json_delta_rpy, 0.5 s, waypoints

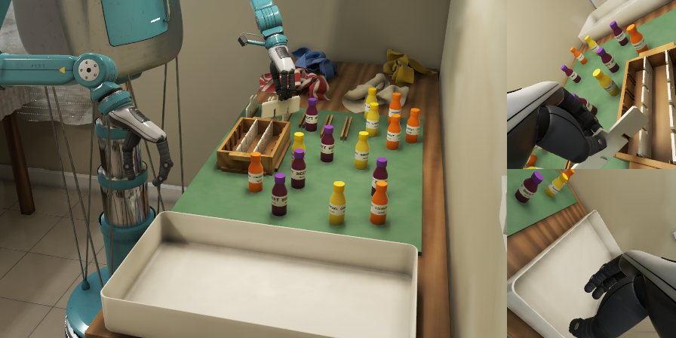R 463 -327 1001, 9 -24 -97, 94 35 0, 42, tips 15 18 124, 21 75 126, 4 75 126. L 344 319 951, 2 -2 -100, -91 41 -3, 0, tips 16 -37 123, 21 -53 124, 4 -52 125. Base. Camera 1270 -1045 1560, -53 71 -46, 80 60 0

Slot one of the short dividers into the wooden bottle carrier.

{"right": {"position": {"x": 0.1, "y": 0.0, "z": 0.1}, "rotation": {"roll": 0.1, "pitch": 0.0, "yaw": 0.0}, "thumb": {"thumb_x": 0.1, "thumb_y": -0.3, "thumb_z": 0.0}, "index": {"index_x": -0.1, "index_y": 0.2, "index_z": 0.2}, "middle": {"middle_x": 0.0, "middle_y": 0.2, "middle_z": 0.1}}, "left": {"position": {"x": 15.7, "y": -127.9, "z": 3.5}, "rotation": {"roll": -0.1, "pitch": -1.3, "yaw": -34.4}, "thumb": {"thumb_x": 1.6, "thumb_y": -14.3, "thumb_z": -5.4}, "index": {"index_x": -0.5, "index_y": 8.7, "index_z": -3.7}, "middle": {"middle_x": -0.2, "middle_y": 6.1, "middle_z": -3.3}}, "base": {"forward": -0.1, "left": 0.1, "turn_left": 0.0}}
